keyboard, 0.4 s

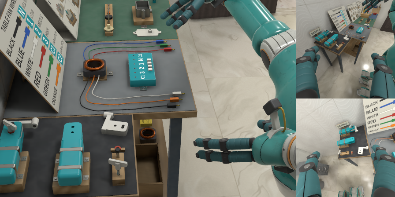R 64 552 1066, -75 57 -32, -12 37 92, 126, tips 0 -75 146, 12 74 147, -12 74 147. L 162 579 658, -49 46 74, 85 5 53, 126, tips 0 75 145, 12 -74 147, -12 -74 147. Base. Camera 907, 0 60 80, 100 0 0

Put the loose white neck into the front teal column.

B 5 2 1.4
